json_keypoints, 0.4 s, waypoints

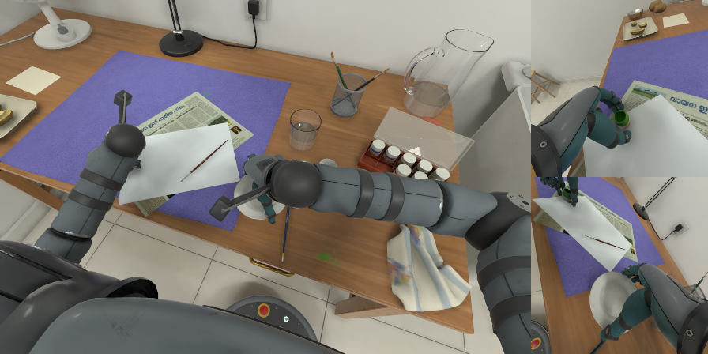R 345 115 820, 0 -1 -100, 74 67 -1, 96, tips 15 -18 120, 21 111 122, 4 110 123, -12 107 121, -28 103 103. L 329 478 774, 31 15 -94, 44 -90 0, 43, tips 15 -17 125, 24 -75 125, 6 -76 126, -10 -40 66, -21 -39 59. Camera 119 25 1282, 50 17 -85, 32 -95 0
{"right": {"points": [345.3, 115.5, 940.3, 301.6, 76.0, 820.8, 388.0, 153.5, 819.9], "thumb": [15.0, -17.8, 120.3], "index": [20.7, 110.6, 122.1], "middle": [4.1, 110.4, 122.9], "ring": [-12.4, 107.1, 121.2], "little": [-27.8, 103.2, 102.9]}, "left": {"points": [292.3, 460.2, 886.7, 343.3, 449.3, 774.1, 315.6, 506.4, 773.9], "thumb": [15.1, -17.2, 124.9], "index": [24.1, -75.3, 125.5], "middle": [6.4, -76.1, 125.6], "ring": [-9.8, -40.2, 65.6], "little": [-21.0, -39.2, 59.1]}}

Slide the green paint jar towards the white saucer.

{"right": {"points": [345.1, 115.5, 940.5, 301.4, 76.1, 820.9, 387.8, 153.6, 820.1], "thumb": [12.6, -10.5, 121.7], "index": [19.8, 101.7, 125.2], "middle": [4.3, 106.6, 123.6], "ring": [-11.2, 100.2, 123.1], "little": [-27.8, 103.3, 103.1]}, "left": {"points": [289.3, 471.5, 891.0, 335.5, 447.6, 778.3, 323.4, 509.9, 778.0], "thumb": [15.1, -16.9, 124.9], "index": [24.1, -75.3, 125.4], "middle": [6.4, -76.2, 125.6], "ring": [-9.8, -39.8, 65.8], "little": [-21.0, -39.2, 58.9]}}
